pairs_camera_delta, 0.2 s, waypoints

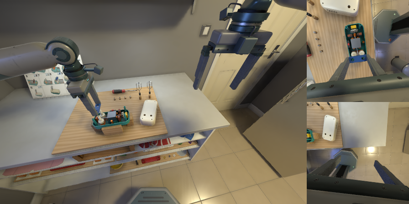R 225 -61 374, 0 73 69, 100 0 0, 128. L -279 27 500, 0 73 69, 19 67 -71, 65. Base. Camera 1406, 0 -73 -69

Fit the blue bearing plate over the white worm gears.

R: position x=+0 y=+0 z=+0 | L: position x=-2 y=+15 z=+14 grip=-10 | base forward=+0 left=+0 turn_left=+0.0
